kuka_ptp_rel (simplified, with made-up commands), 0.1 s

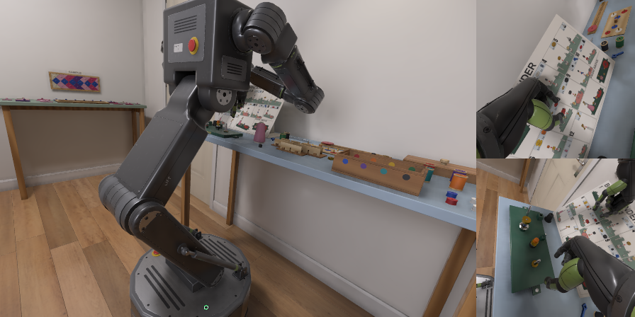R joints 57 9 -81 125 34 -86 53, 287 120 909, -2 3 -100, 62 79 1, 31, tips 15 15 124, 15 77 125, 6 44 74, -10 40 66, -22 39 59. L joints 56 63 -44 109 81 -71 -2, 484 264 995, 1 0 -100, -77 64 -1, 13, tips 15 -27 124, 15 -67 125, 6 -44 74, -10 -41 66, -21 -40 60. Torso joints 422. Base. Camera -481 -637 1005, 71 64 -28, 69 -72 9

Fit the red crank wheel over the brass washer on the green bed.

R: PTP_REL {A1 -0.04, A2 5.05, A3 1.43, A4 3.21, A5 1.09, A6 0.45, A7 -0.17}
R: GRIP(21.8)
R: SET_index({index_x -0.1, index_y -1.1, index_z 0.0})
L: PTP_REL {A1 0.05, A2 0.04, A3 0.04, A4 0.00, A5 0.08, A6 -0.05, A7 -0.02}
L: GRIP(12.5)
